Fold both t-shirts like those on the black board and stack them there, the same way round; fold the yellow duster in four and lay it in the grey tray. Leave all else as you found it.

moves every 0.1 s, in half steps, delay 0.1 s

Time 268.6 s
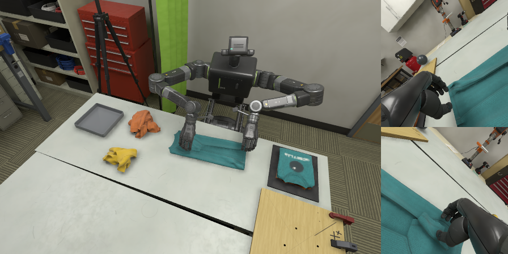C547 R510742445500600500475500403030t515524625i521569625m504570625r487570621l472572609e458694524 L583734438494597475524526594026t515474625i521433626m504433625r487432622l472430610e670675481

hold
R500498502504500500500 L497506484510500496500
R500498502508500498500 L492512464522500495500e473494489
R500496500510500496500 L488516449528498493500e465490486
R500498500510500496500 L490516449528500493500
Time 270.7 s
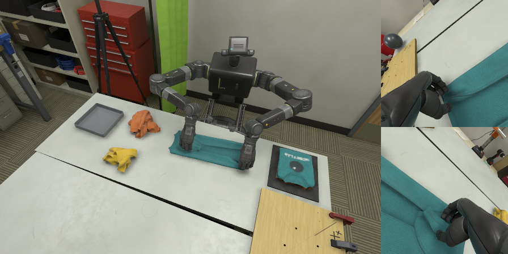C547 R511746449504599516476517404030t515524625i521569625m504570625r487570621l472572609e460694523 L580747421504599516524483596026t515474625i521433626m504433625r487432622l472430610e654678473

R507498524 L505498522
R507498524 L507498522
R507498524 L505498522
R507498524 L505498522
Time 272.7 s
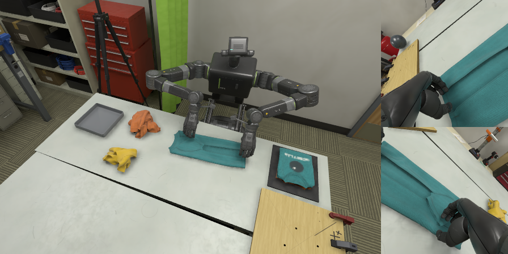C547 R515742469503599512475512404030t515524625i521569625m504570625r487570621l472572609e453692532 L582742437503599512525488596026t515474625i521433626m504433625r487432622l472430610e662673478

R500482508e500486506 L498482510
L500490506
L500498502
hold
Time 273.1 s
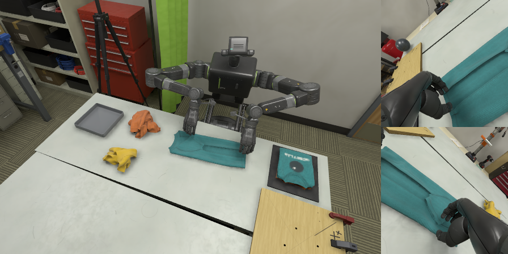C547 R515738470502600508475508404030t515524625i521569625m504570625r487570621l472572609e453690533 L582738439502600508525492597026t515474625i521433626m504433625r487432622l472430610e663671479

hold
hold
hold
R500496500
hold
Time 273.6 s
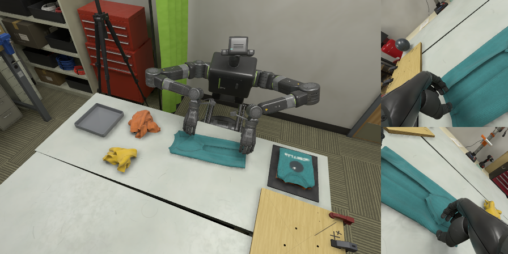C547 R515739470502600508475509404030t515524625i521569625m504570625r487570621l472572609e453690533 L582739439502600508525492597026t515474625i521433626m504433625r487432622l472430610e663672478

hold
R502496502
hold
hold
R498488508498494502500t500498500i500503500m500502500r500503500l501503500 L492490502498512502500t500504500i500495500m500496500r500496500l500496499
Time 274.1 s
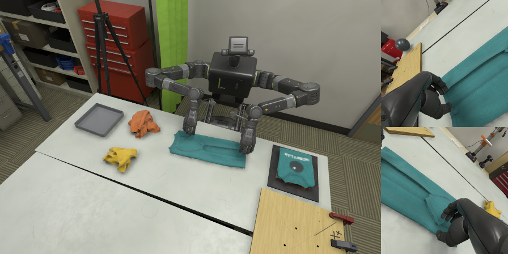C547 R515738470502600508475509404030t515524625i521569625m504570625r487570621l472572609e453690533 L582739439502600508525492597026t515474625i521433626m504433625r487432622l472430610e663672478

R493476512496490502500 L484482503498526502500m500495500r500495500
R491466516496488500500m500502500l500502500 L480476503496534504500m500496500l500496500
R491466516496486500500t500499500 L480474503496534504500
R489470515496486500500 L480476503496534504500
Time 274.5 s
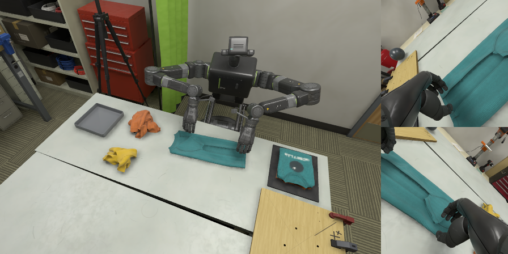C547 R514734472501600506481506402034t515522625i521572625m504572625r487572621l473574609e451689536 L579736439502600506540494591034t514477625i521428626m504428625r487428622l472426609e664672479

R489470515496488500500 L478476503496534502500
R491468516496488500500 L480478503496534502500e502502500
R491468516496488502500 L480476503496534502500e500500500
R491468516496486502500 L480476503498534504500e498504498
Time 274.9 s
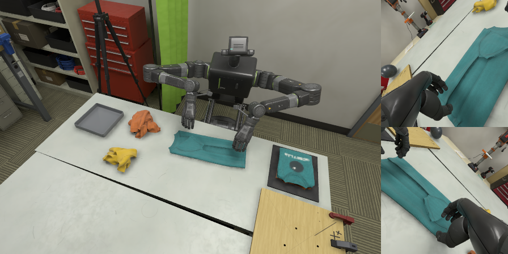C547 R512728475501600503490503401035t515522625i521572625m504572625r487572621l472574609e448688542 L574731439502600503560497580034t514477625i521428626m504428625r487427622l472425609e664673479

R491468516496486500500 L480478503498534504500e496508496
R491468516496488500500 L480478503496534504500e496510496
R491470516496488500500 L482478503496532504500e494508496
R495480512 L488484501498520502500
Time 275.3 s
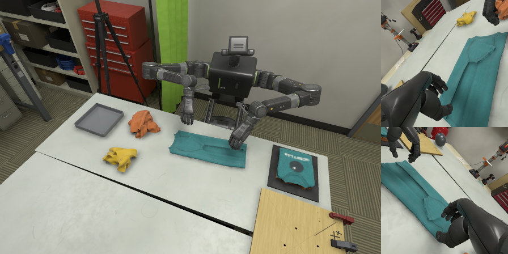C547 R510723477500600501499501400035t515522625i521572625m504572625r487573621l472574609e446687547 L570727440500600500577500563035t514477625i521428626m504428625r487427622l472425609e664673479

hold
L500498502
L502500502500500500500
hold
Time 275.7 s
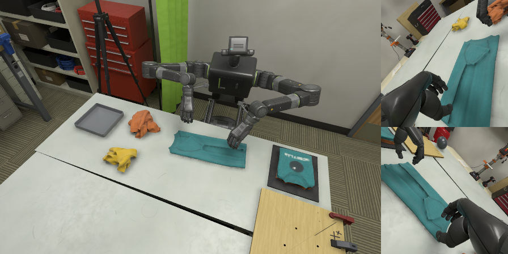C547 R509721478500600500501500400035t515522625i521572625m504572625r487573621l472574609e446687549 L569726440500600500581500559035t514477625i521428626m504428625r487427622l472425609e664674478

hold
B501500500
B509500500
B522500500
B533500500
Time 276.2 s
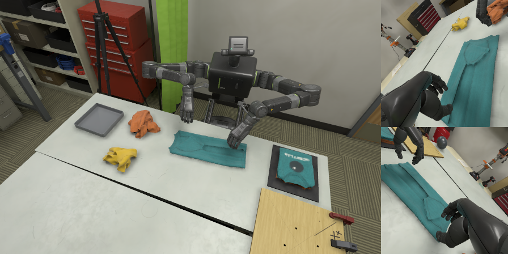C547 R509721478500600500501500400035t515522625i521572625m504572625r487573621l472574609e445687548 L569726439500600500581500559035t514477625i521428626m504428625r487427622l472425609e664674477

B536500500
L500500498 B529500500
R502492506 B515500500
hold
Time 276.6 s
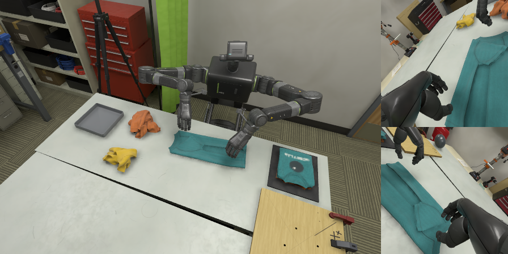C547 R505722463500600501501501400035t515522625i521572625m504572625r487573621l472574609e442687535 L565727425500600501581500559035t514478625i521428626m504428625r487427622l472425609e660674464

hold
hold
R500504494500500500500
hold
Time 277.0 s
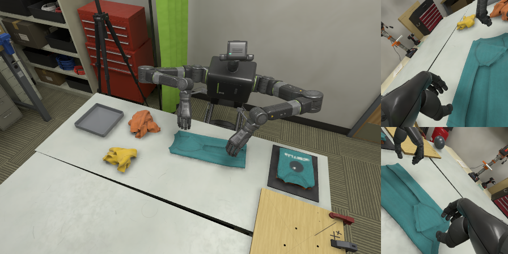C547 R506720465500600499501499400035t515522625i521572625m504572625r487573621l472574609e442686535 L566725426500600499581501559035t514478625i521428626m504428625r487427622l472425609e661673464

hold
hold
hold
hold
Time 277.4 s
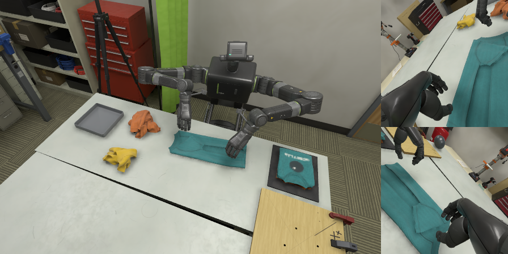C547 R506721464500600500501500400035t515522625i521572625m504572625r487573621l472574609e442687535 L565726425500600500581500559035t514478625i521428626m504428625r487427622l472425609e660674464

hold
hold
R504498502500500498500
R508500504502500496500
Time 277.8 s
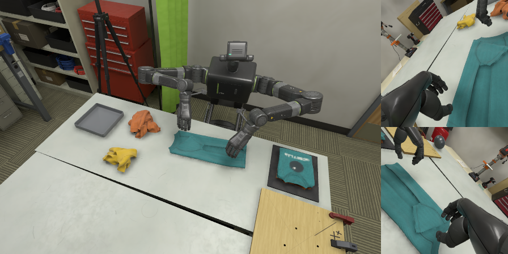C547 R505721464500600500501500400035t515522625i521572625m504572625r487573621l472574609e442687535 L565726425500600500581500559035t514478625i521428626m504428625r487427622l472425609e660674464

R514502507504500490500
R520504509507502484500
R527506511511502479500
R535506516513502473500e502502498
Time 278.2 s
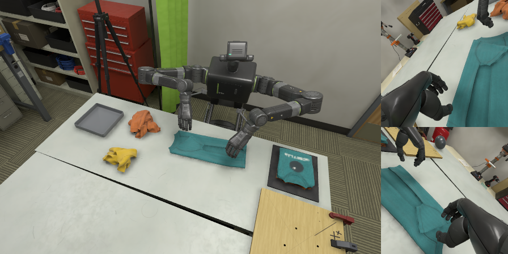C547 R508722465506600502501502400035t515522625i521572625m504572625r487573621l472574609e442687535 L565726425500600500581500559035t514478625i521428626m504428625r487427622l472425609e660674464

R541506518518504467500e498504502
R547502520520506461500e496508504
R553498523522508455500e498510502
R557492521527510449500e496510504
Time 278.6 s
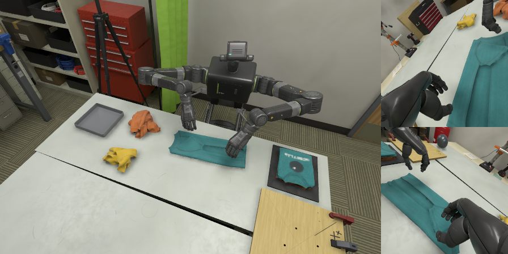C547 R516723468528595513500513401035t515522625i521572625m504572625r487573621l472574609e442688535 L565726425500600500581500559035t514478625i521428626m504428625r487427622l472425609e660674464

R559484521531514445500e498508502
R561476519535518440500e496512504
R559464517537520436500e498512504
R554454509541524432500e498514504
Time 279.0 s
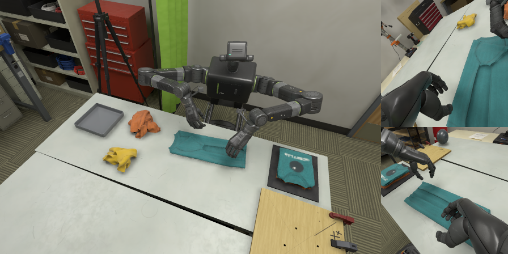C547 R529720472561575525499532405035t515522625i521572625m504572625r487573621l472574609e441690536 L565726425500600500581500559035t514478625i521428626m504428625r487427622l472425609e660674464

R550442502546528428500e498516504
R541434490552532426500e496518504
R527424477554534425500e498520502
R512422463560536421500e498520502
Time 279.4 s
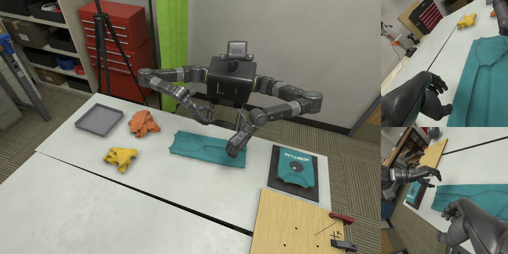C547 R540707472592529527505558419035t515522625i521572625m504572625r487573621l472574609e441693537 L565726425500600500581500559035t514478625i521428626m504428625r487427622l472425609e660674464

R496422450564540419500e498518504
R477428435568544417500e498516506
R458438422570546417500e498516506
R436452411576548416500e498516508
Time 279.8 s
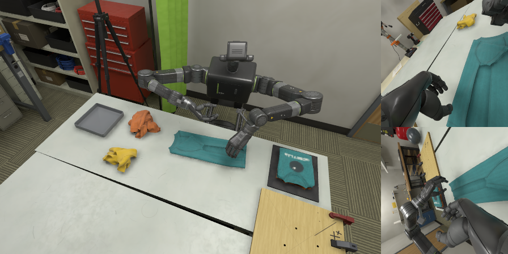C547 R540691462595470500525579445035t515522625i521572625m504572625r487573621l472574609e440696538 L565726425500600500581500559035t514478625i521428626m504428625r487427622l472425609e660674464

R423472406580546416500e498518506
R420486414584544414500e498518506
R435494431586536412500e500516498
R452502450589528408500e500514496
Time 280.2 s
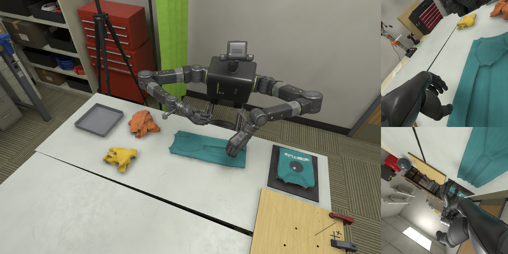C547 R525683442558437448560576475035t515522625i521572625m504572625r487573621l472574609e440699539 L565726425500600500581500559035t514478625i521428626m504428625r487427622l472425609e660674464

R468516464591522406500
R475534475595520409500
R483546485594518413500
R486550495590520420500
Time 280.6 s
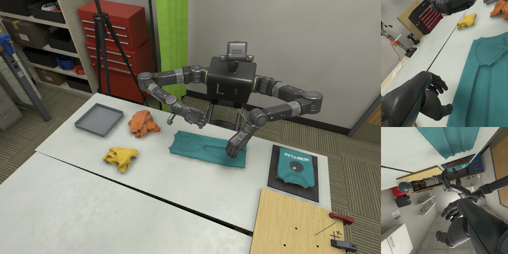C547 R514687432510462408594534497035t515522625i521572625m504572625r487573621l472574609e440701538 L565726425500600500581500559035t514478625i521428626m504428625r487427622l472425609e660674464

R482546501583526432500e502504494
R472546505576530452500e502500494
R458556508574530468500e500498498
R445570515571528479500e500496502
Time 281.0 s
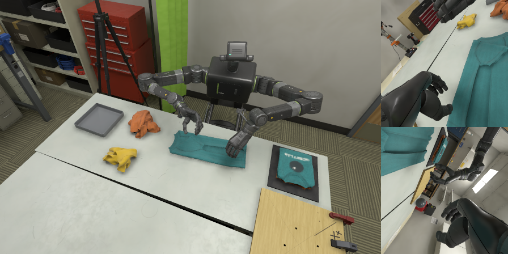C547 R509699431488519402599490486035t515522625i521572625m504572625r487573621l472574609e440702538 L565726425500600500581500559035t514478625i521428626m504428625r487427622l472425609e660674464

R443572527569524485500e500496506
R452568540567520489500e498496508
R463562552565512489500e498498508
R475554561563506491500e498498506
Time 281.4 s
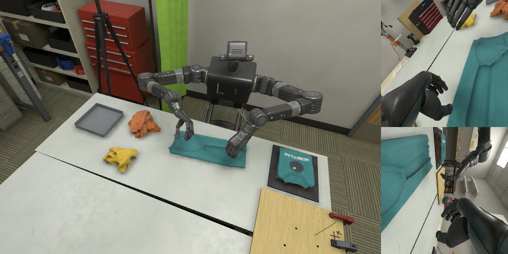C547 R499715436479562425593490465035t515522625i521572625m504572625r487573621l472574609e439701539 L565726425500600500581500559035t514478625i521428626m504428625r487427622l472425609e660674464

R483542567559502491500e498498506
R493528570555498491500
R497520570551494488500
R501510568545492488500
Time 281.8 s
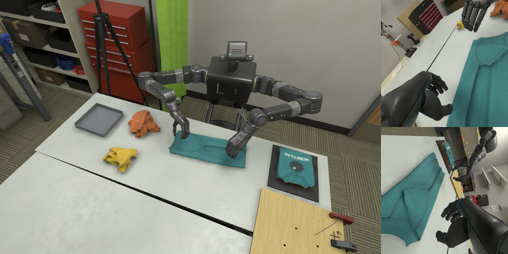C547 R495726450483588456592498460035t515522625i521572625m504572625r487573621l472574609e439701541 L565726425500600500581500559035t514478625i521428626m504428625r487427622l472425609e660674464

R501504566541490490500
R503498560535488490500
R503494554530488491500
R502494546526490491500
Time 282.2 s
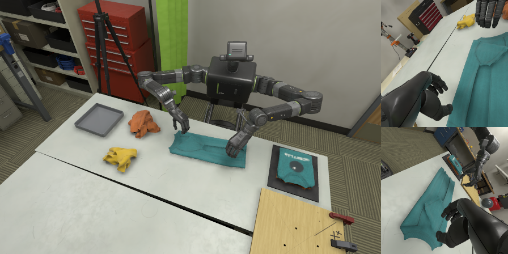C547 R495727464492598481594501467035t515522625i521572625m504572625r487573621l472574609e439700542 L565726425500600500581500559035t514478625i521428626m504428625r487427622l472425609e660674464

R502492542522490493500
R502492534518492493500
R503490526512494495500
R503492516508496496500
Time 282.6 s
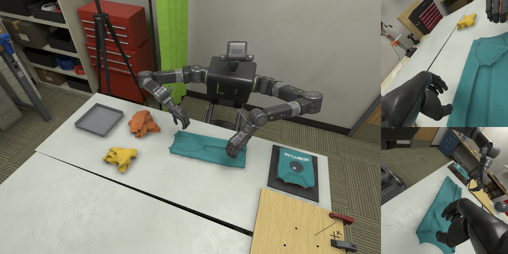C547 R496726473499600496596500473035t515522625i521572625m504572625r487573621l472574609e438700543 L565726425500600500581500559035t514478625i521428626m504428625r487427622l472425609e660674464

R502494510
R502498504502498500500
hold
hold
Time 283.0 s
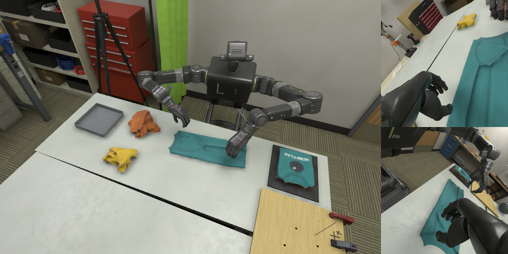C547 R496726475500600500597500475035t515522625i521572625m504572625r487573621l472574609e438700543 L565726425500600500581500559035t514478625i521428626m504428625r487427622l472425609e660674464

hold
R502502502 L465504510500512500500
R502508502 L429510519500524498500
R500514502500500498500 L403514523500532498500
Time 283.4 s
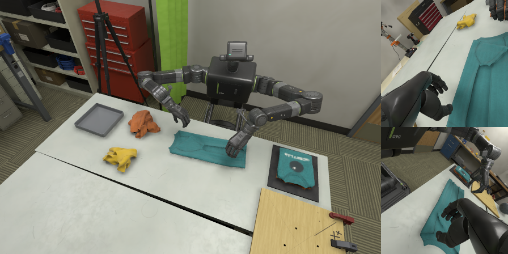C547 R496726475500600500597500476035t515522625i521572625m504572625r487573621l472574609e438701543 L564726426500600500582500557035t514478625i521428626m504428625r487427622l472425609e659674463

R500516502 L405514521500532498500e417508470
R502514502 L405514523500532500500
R502514502498500498500 L407514523500532500500
R502514502 L407514521500532500500
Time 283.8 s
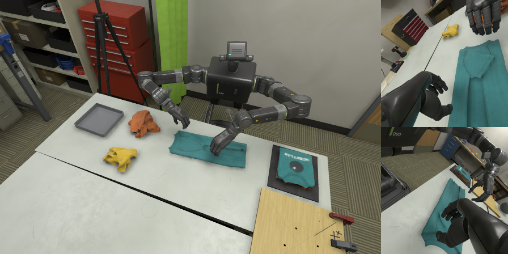C547 R496729475501600500597499476035t515522625i521572625m504572625r487573621l472574609e438702544 L545729430502600500593498538035t514478625i521428626m504428625r487427622l472425609e643676457

R502514502 L407514521500532498500e409524485
R502512500500500498500 L407512523500532498500e404524491
R502512500 L409512524500532498500e402526497
R502514502 L407514521500532500500
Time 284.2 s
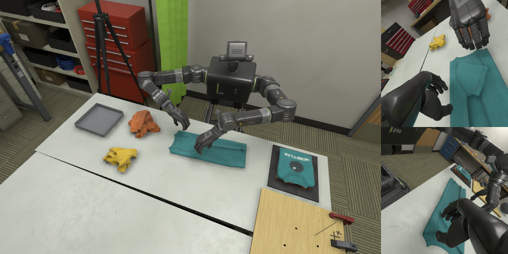C547 R496732475503600499597497476035t515522625i521572625m504572625r487573621l472574609e438703545 L526733434503600500599497517035t514478625i521428626m504428625r487427622l472425609e625680454

R502514502 L407514521500532500500
R502514502498500498500 L407514521500532500500
R502512500 L409514524500532500500
R502512502 L407514521500530500500
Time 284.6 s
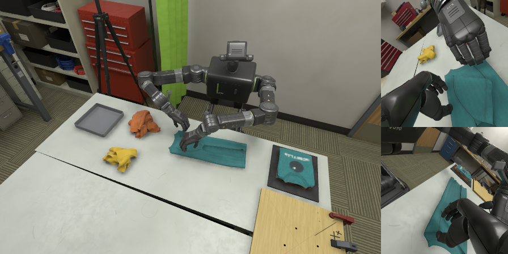C547 R496736475504600499597496476035t515522625i521572625m504572625r487573621l472574609e438704546 L507736439504600500600496495035t514478625i521428626m504428625r487427622l472425609e604687456

R504514502500500498500 L411514522498530500500
R502522502 L439520517498520500500
R502528500 L469528511
R502532500 L492532502
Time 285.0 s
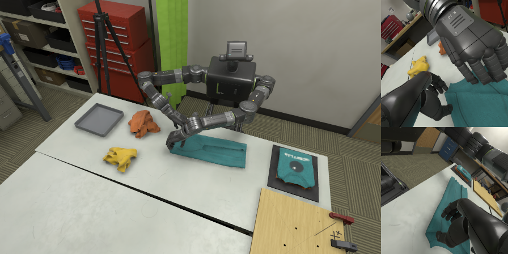C547 R496739475505600499597495476035t515522625i521572625m504572625r487573621l472574609e438705547 L490739443505600499597495475035t514478625i521428626m504428625r487427622l472425609e582694465

R504532500 L494532504e482514509
R502526502 L496526504
R502520502 L498518504
R502514502 L502514502500500500500
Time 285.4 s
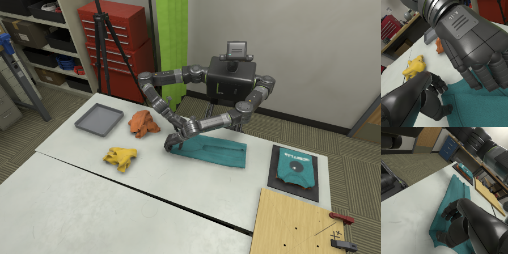C547 R496746475505600499597495476035t515522625i521572625m504572625r487573621l472574609e438707548 L488746443505600499597495475035t514478625i521428626m504428625r487427622l472425609e580697467

R504514500 L504514502
R502514502 L504514502
R502514502 L502512502
L502508502
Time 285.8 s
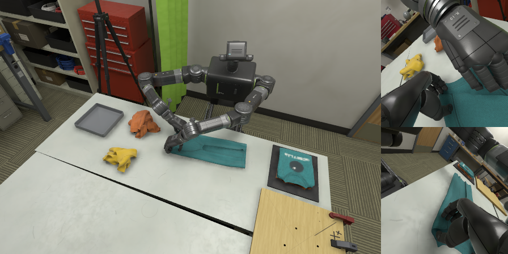C547 R496749475505600499597495476035t515522625i521572625m504572625r487573621l472574609e438708548 L488749443505600499597495475035t514478625i521428626m504428625r487427622l472425609e579699467

Lt501501500
hold
R502502500
Rt500499500
Rt500505500i500495500m500495500r500495500l500495500 L506504502t500495500i500504500m500505500r500506500l500504500
R506502500 L508504500
